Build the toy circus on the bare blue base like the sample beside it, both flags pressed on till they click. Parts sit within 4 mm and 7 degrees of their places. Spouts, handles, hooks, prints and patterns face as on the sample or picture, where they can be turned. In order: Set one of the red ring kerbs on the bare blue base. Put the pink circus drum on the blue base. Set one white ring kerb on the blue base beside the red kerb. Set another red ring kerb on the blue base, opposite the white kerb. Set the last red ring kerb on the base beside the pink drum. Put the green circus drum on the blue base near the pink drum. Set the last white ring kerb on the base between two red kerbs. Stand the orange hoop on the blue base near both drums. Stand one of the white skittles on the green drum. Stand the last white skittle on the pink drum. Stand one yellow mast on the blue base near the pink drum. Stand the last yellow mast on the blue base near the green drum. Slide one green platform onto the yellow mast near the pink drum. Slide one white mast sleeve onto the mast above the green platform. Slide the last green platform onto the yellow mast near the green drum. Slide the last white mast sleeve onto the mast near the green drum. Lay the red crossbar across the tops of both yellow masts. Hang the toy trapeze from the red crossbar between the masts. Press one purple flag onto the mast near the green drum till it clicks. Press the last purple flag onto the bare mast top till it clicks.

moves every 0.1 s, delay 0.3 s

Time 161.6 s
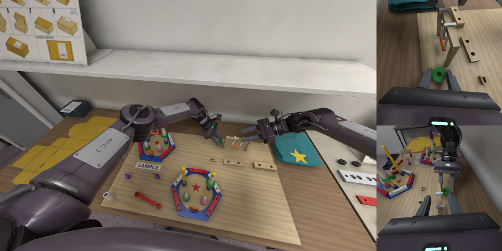C546 R563620348417554513515500599042e618553262 L541644354561574473459500409036e452562315

L473471459500505501500
L473471459499506501500
L472471460499506500500
L472471460499506500500
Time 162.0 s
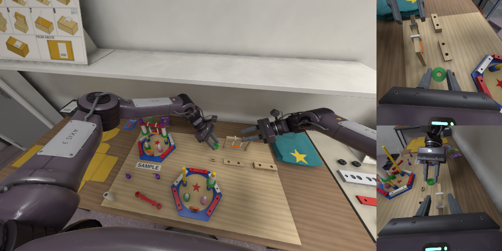C546 R563620348417554513515500599042e618553262 L530632338559575470453501412036e430553316

L472471460500505501500
L472470460500505501500
L472471459499506500500e470486485
L472471460499506500500e472486483
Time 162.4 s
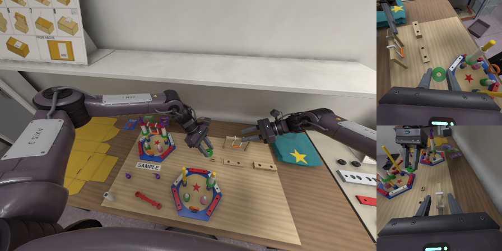C546 R563620348417554513515500599042e618553262 L519619321556576465446501416036e413547311

L470471463499505500500e472489480
L468473468499504500500e471491478
L468479479
L471487490498502499500
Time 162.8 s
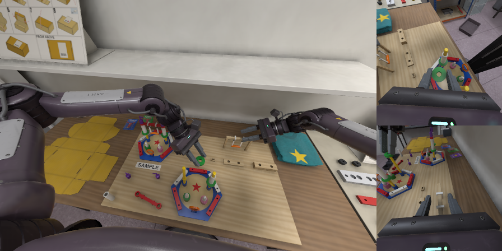C546 R563620348417554513515500599042e618552262 L506606304553576461440501420036e399541302

L481497497
L491505499
L497505499
hold
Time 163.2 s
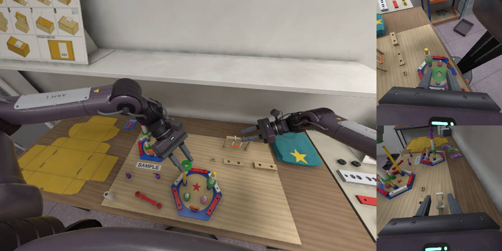C546 R563620348417554513515500599042e619553262 L495600299552574459438500422036e389541294

hold
hold
hold
L499500499
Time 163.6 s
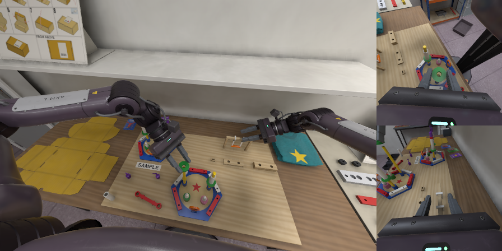C546 R563620348417554513515500599042e618553262 L494601298552574458438500422036e389541293

L499500500
L500500501
L500500500
hold
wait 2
